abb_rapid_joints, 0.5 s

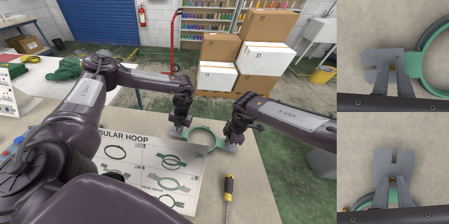R joints 97 -4 -128 57 -60 26 38, 576 -4 43, 0 0 -100, -88 -47 0, 13. L joints 94 44 -112 92 -71 3 -33, 507 237 44, 0 -1 -100, 16 -99 1, 13. Torso joints 783. Base. Head 34 46. Camera 124 48 625, 57 39 -72, 56 -83 0
T_ROB_R: MoveAbsJ [97.4,-4.4,-127.7,57.1,-60.1,26.0,38.1], vmax, fine, tool0;
T_ROB_R: g_MoveTo 12.7;
T_ROB_L: MoveAbsJ [94.1,43.6,-111.7,91.5,-70.8,2.5,-33.1], vmax, fine, tool0;
T_ROB_L: g_MoveTo 12.7;
Set_torso [782.7];
Set_base [0.0,0.0,0.0];
Set_head [34.3,45.9];

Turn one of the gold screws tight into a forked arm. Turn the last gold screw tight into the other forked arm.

T_ROB_R: MoveAbsJ [97.2,-4.3,-127.2,56.8,-60.6,25.7,-13.5], vmax, fine, tool0;
T_ROB_L: MoveAbsJ [91.7,44.1,-108.3,91.1,-72.6,0.8,27.8], vmax, fine, tool0;
Set_base [-0.1,0.2,0.0];
